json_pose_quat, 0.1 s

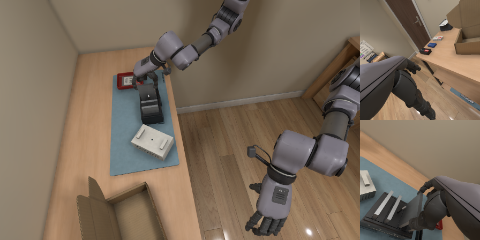R 464 -414 167, 2 -5 -100, 67 -74 5, 43, tips 15 7 124, 24 86 126, 5 45 63, -12 42 56, -28 39 51. L 599 164 162, 10 -3 -99, -90 -43 -7, 96, tips 15 12 123, 26 -105 124, 5 -106 125, -16 -106 122, -40 -102 103. Base. Camera 782 39 749, -41 -33 -85, -63 77 0
{"right": {"position": [0.464, -0.414, 0.167], "rotation": [0.028, 0.933, 0.359, -0.001], "gripper": 0.043, "thumb": [0.015, 0.007, 0.124], "index": [0.024, 0.086, 0.126], "middle": [0.005, 0.045, 0.063], "ring": [-0.012, 0.042, 0.056], "little": [-0.028, 0.039, 0.051]}, "left": {"position": [0.599, 0.164, 0.162], "rotation": [0.011, -0.845, 0.532, -0.051], "gripper": 0.096, "thumb": [0.015, 0.012, 0.123], "index": [0.026, -0.105, 0.124], "middle": [0.005, -0.106, 0.125], "ring": [-0.016, -0.106, 0.122], "little": [-0.040, -0.102, 0.103]}, "base": [0.000, 0.000, 0.000]}

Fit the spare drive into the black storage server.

{"right": {"position": [0.462, -0.413, 0.164], "rotation": [0.041, 0.931, 0.363, 0.007], "gripper": 0.028, "thumb": [0.019, 0.038, 0.119], "index": [0.022, 0.057, 0.121], "little": [-0.027, 0.039, 0.051]}}
